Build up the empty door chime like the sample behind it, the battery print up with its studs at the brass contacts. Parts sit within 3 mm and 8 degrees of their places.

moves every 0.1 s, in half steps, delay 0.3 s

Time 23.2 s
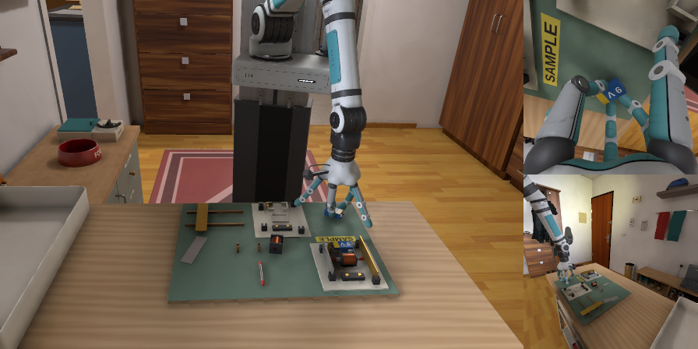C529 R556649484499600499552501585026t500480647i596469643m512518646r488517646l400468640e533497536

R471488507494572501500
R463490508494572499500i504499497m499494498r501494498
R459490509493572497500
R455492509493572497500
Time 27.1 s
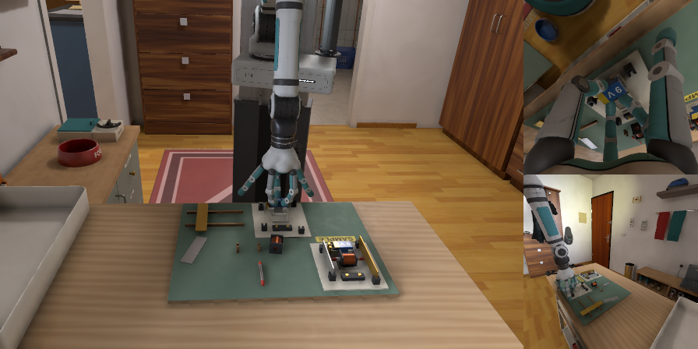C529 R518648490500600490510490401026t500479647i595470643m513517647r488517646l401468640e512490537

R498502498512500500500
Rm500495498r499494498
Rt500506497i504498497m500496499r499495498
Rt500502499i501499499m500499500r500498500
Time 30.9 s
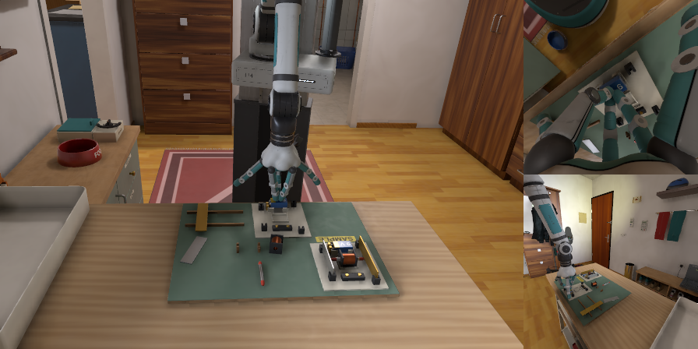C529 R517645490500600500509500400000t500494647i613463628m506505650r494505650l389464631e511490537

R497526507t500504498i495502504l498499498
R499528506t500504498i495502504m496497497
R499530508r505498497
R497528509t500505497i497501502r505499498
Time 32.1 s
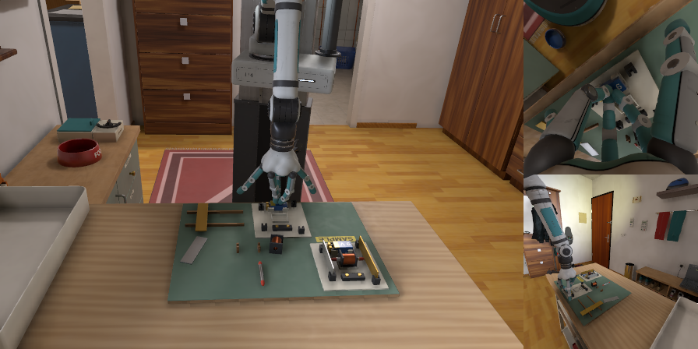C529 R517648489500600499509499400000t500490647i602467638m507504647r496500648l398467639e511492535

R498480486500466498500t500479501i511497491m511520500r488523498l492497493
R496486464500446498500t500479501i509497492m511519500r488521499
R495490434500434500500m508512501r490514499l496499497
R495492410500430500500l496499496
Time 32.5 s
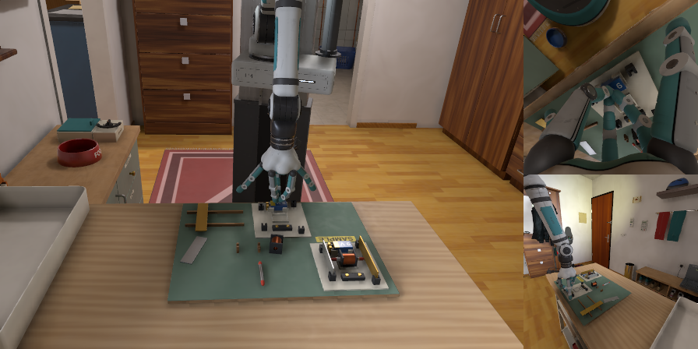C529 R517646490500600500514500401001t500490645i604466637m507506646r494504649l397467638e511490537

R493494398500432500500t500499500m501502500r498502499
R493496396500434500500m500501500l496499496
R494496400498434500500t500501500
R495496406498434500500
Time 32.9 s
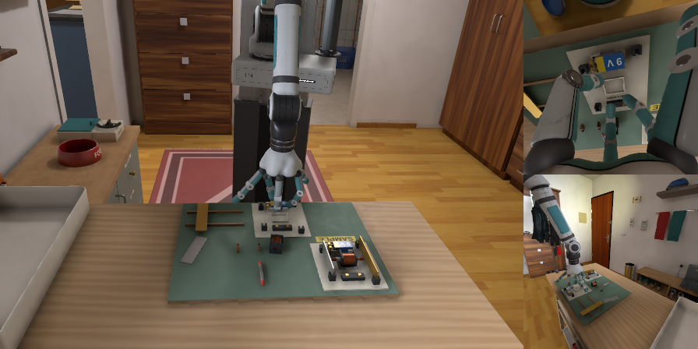C529 R517643473500600500562500421044t500469647i612463629m518523647r483524647l391465633e510496532

R496498428498442500500
R496500450498452500500
R495500472498466500500
R496500488500478500500
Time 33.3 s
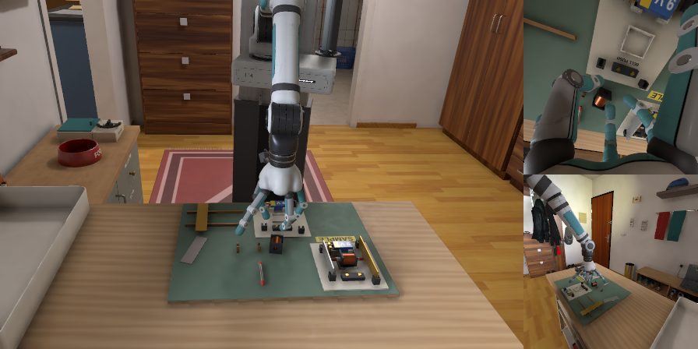C529 R516642451500600500591500460044t500470647i613463629m518524646r482524647l388464630e510506525

R498500498
hold
R498500502498500498500
hold
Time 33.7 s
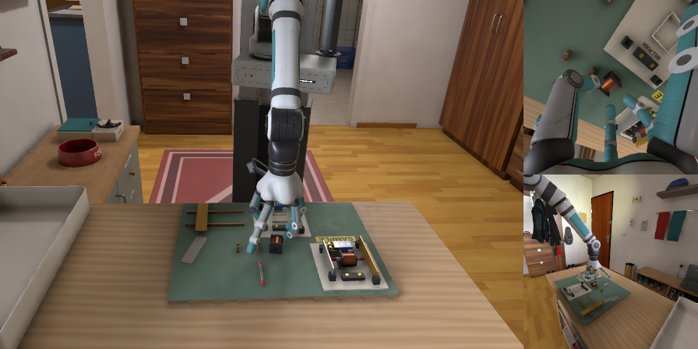C529 R516642446500600500598500481044t500470647i613463629m518524646r482524647l388464629e510508524

hold
R500520502500500500500
R502538502
R502540502500498500500
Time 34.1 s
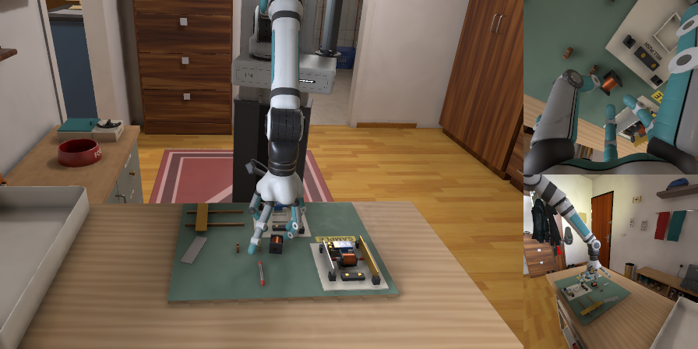C529 R516642445500600500598500482044t500470647i613463629m518524646r482524647l388464629e510508524

R500528502
R499518504
R497514505
R498508502
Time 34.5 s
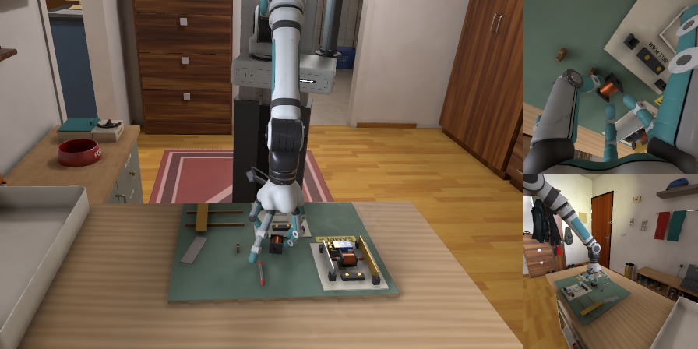C529 R516649445500600500598500482044t500470647i613463629m518524646r482524647l388464629e510513521

hold
hold
Rt500502500m499499500r501499500
Rt500505500m497496500r503496500
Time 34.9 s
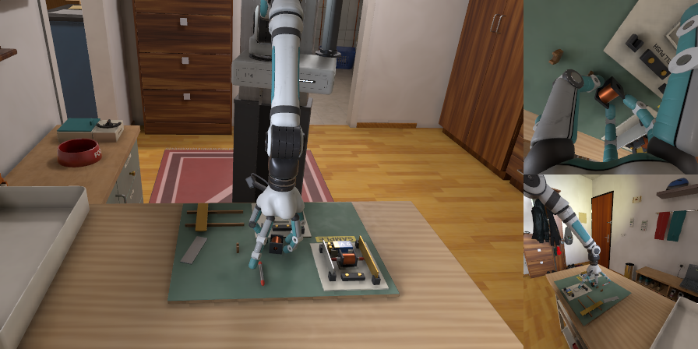C529 R516651445500600500598500482044t500470647i613463629m518524646r482524647l388464629e510515521

Rt500508500m495493500r505493500
Rt500510500m494492500r507491500
Rt500511500m493491500r507491500
Rt500505500m493491500r503497500
Rt500508495i498501502m497495497r504492495l502500502
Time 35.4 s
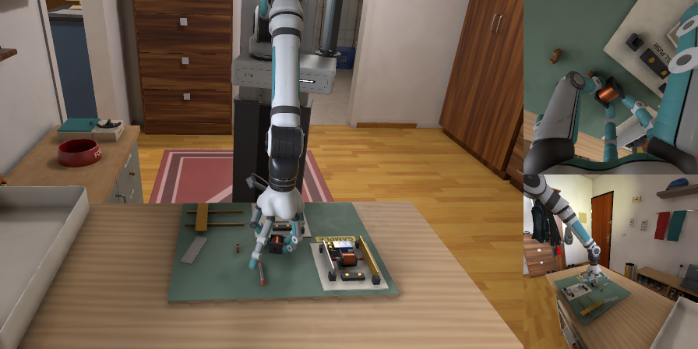C529 R516651445500600500598500482032t500476647i613463629m514520647r485520647l388464629e510515521

Rt500517488i496501504m495492492r509485489l504501504
Rt500523483i494502505m493488488r512480485l506502505
Rt500522486i494502505m494488491r510481488l506502505
Rt500521487i494502505m495485492r505485492l506502505
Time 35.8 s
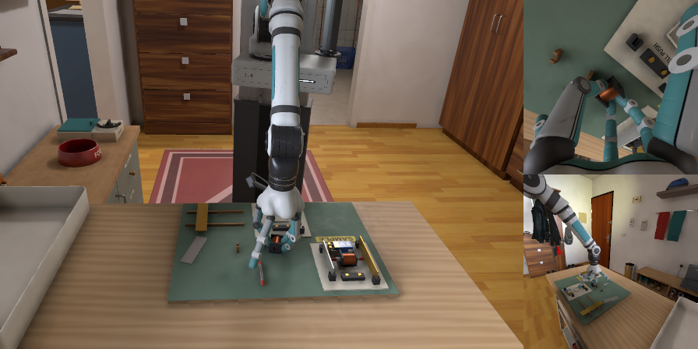C529 R516651445500600500598500482023t500480647i612464630m509513647r488518648l388464630e510515521

Ri494502505m496485492r504485492l506502505
Ri494502504m496484492l506502504
R497498505500502500500i494502504m497484492r503484492l506502504
R499484504500508500500i494502504l506502504
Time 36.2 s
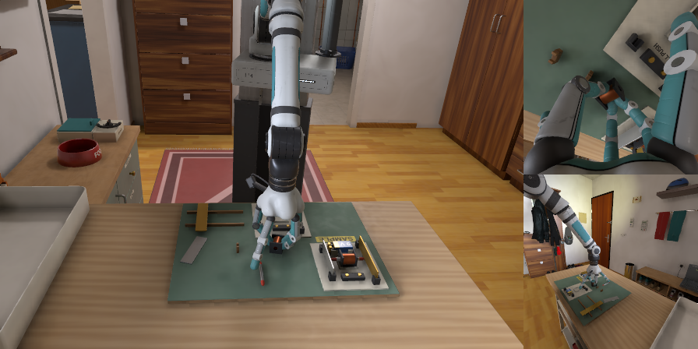C529 R516651445500600500598500482017t500483645i605466636m507514644r493514644l395466636e510515521

R499472506498518502500i493502504m498484492l507502504
R501468518497538505500t500522486i493502504r502484492
R502476534495558507500
R503482552495566507500i495502502m499484491r501484492l503501501
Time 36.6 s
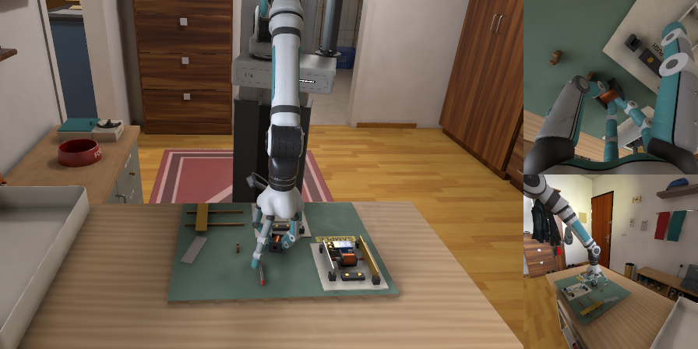C529 R516649445500600500598500478016t500482645i598468641m507514644r493513644l402468641e510512522

R503488564493568505500
R504494574492568503500m500483492l503501501
R507498578492566501500
R504504574490566500500r500484492l502501501
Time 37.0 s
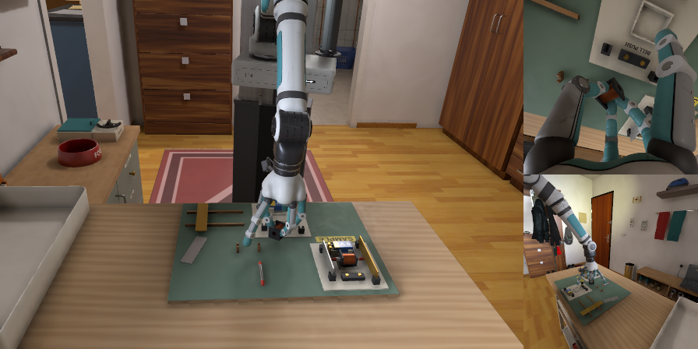C529 R517644453494600497580503440016t500482645i591470644m507513644r493513644l408470644e513503527

R503506566490564500500
R503508552492556499500t500523485m501483492r499484493
R502508538493546497500
R500508524495534497500
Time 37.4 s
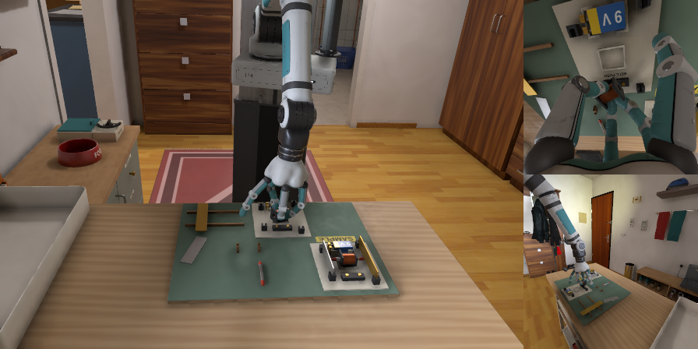C529 R518644469491599494542498409016t500482645i589471645m507513644r493513644l411471645e515495533

R496506515498522498500m502483492r498484493
R497504507500512498500
hold
Rm503483493r496484494
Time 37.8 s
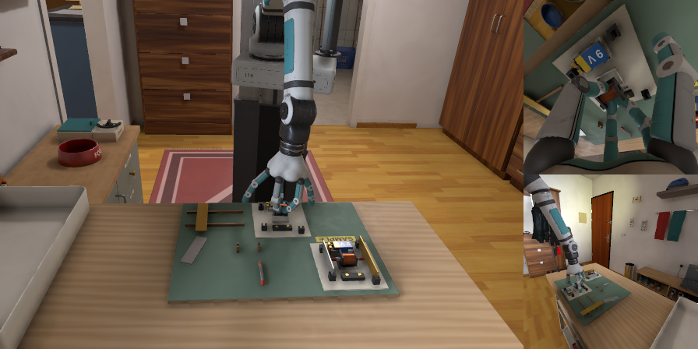C529 R519646476490599492512493401016t500482645i589471645m508513644r493513644l411471645e515494534

hold
R498500502498500500500
Rt500524484m504482492
hold
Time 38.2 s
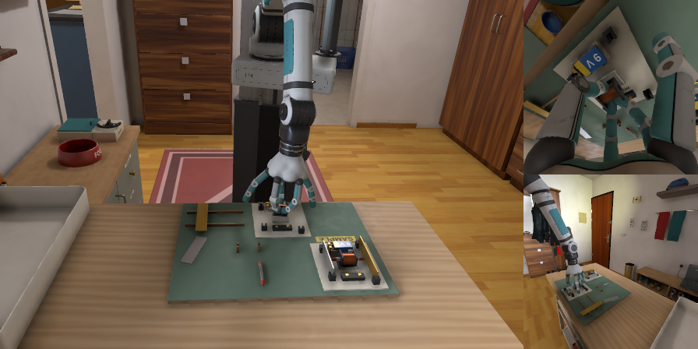C529 R519646476490599493509494401016t500482645i589471645m508513644r492513644l411471645e515494534

Rm505482493r495484494
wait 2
R497506505498498500500t500523485m506482493r493484494
R497512505496498503500
R496512503
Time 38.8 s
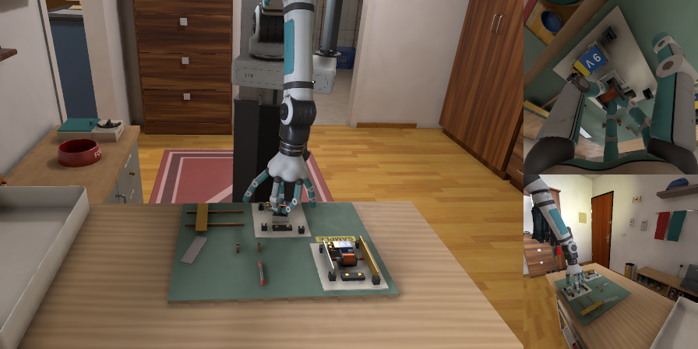C529 R519646476490599492509493401016t500482645i589471645m508513645r492513645l411471645e516494534

R498508502
R499504504
R501502506m508482493r492484495
R503500506
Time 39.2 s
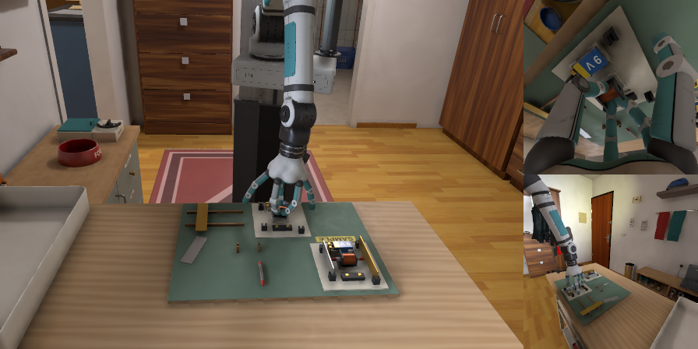C529 R519648476489599491509492401016t500482645i589471645m508513645r492513644l411471645e516495533

R501500506
R497504505506498497500r491483494
R494508501513498492500t500524484
R493510497518500487500
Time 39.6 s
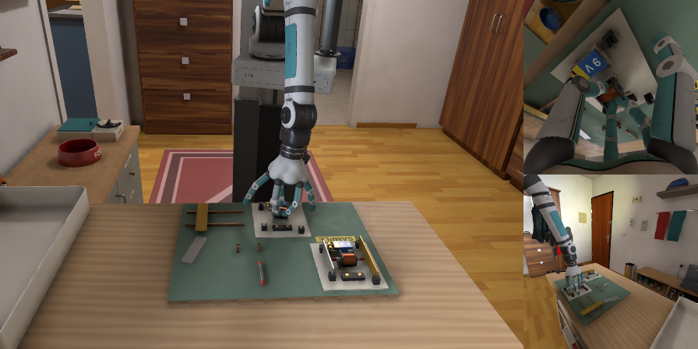C529 R519648477489599490509491401016t500482645i589471645m508513645r492513645l411471645e516495533

R493510495518500485500
R495506497511498490500
Rt500518489m503488495r496489496
R498502502500500500500t500506497m501496499r499496499
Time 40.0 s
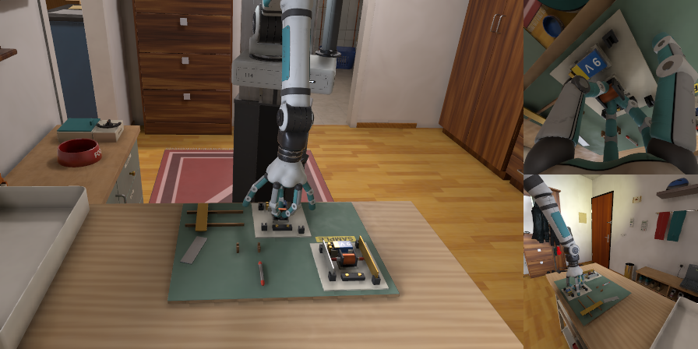C529 R519650476495600500510501400016t500482645i589471645m508513644r492513645l411471645e513498530

Rt500499500m501500500r499500500
Rm501500500r499500500
Rm502500500r498501500
Rt500500499m502501500
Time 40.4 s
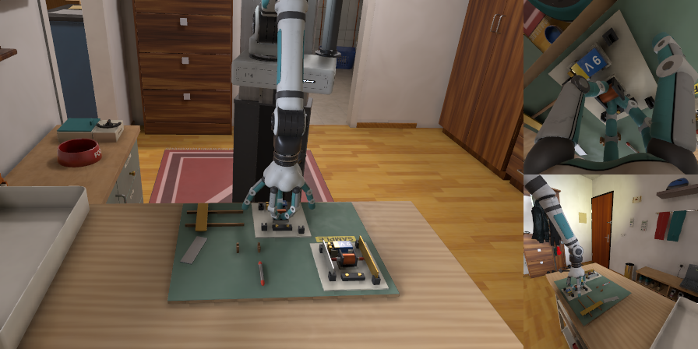C529 R519650476498600504510504401018t500480646i589471645m508514645r493514645l411471645e512499530

Rt500498499i502499499m504503500r496503500l498499499
Rt500493500i509497496m508507501r492507501l491497495
Rt500492501i513496493m510509502r490509502l484495491
Rt500495501i513496492m510508502r490509502l484495490
Rt500499500i513496491m504504501r496504501l486495490
Rt500501500i511496491m500500501r500500501l491497493
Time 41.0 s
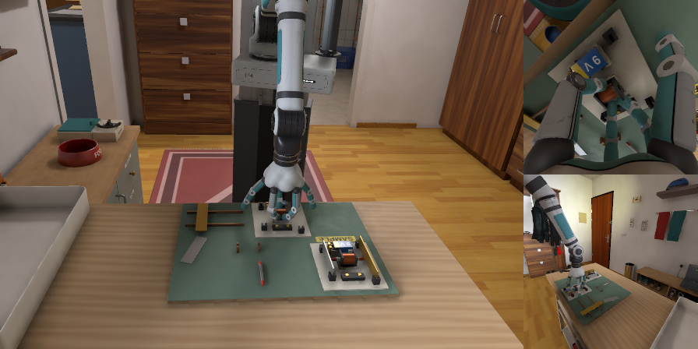C529 R519650476498600503510504401034t500473646i597468641m514520645r486520645l403469641e513499530

Ri508497493m498499500r502498500l494498495
Rl497499497
Ri504499496m499499500
R498498502
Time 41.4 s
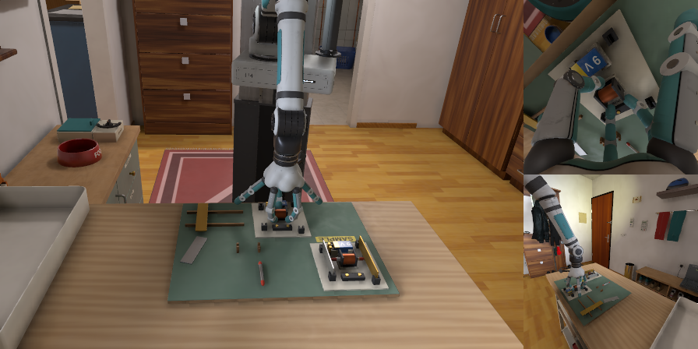C529 R519650476498600503510504401040t500473646i609464633m517523647r483523647l389464631e513499530

R498484502l498499498
R498468502l497499497
R498460498500492498500
R496460488500486498500
R492468475500480500500
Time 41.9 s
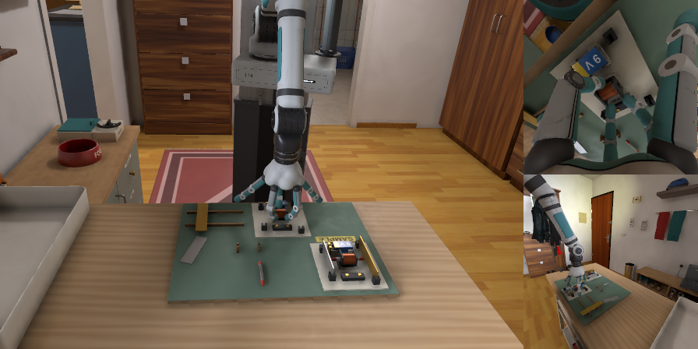C529 R519647476498600503510504401039t500473646i609464632m516522647r484522646l389464630e512497531

R490474461500476500500
R491486467502476498500
R492492479502480498500
R494498491
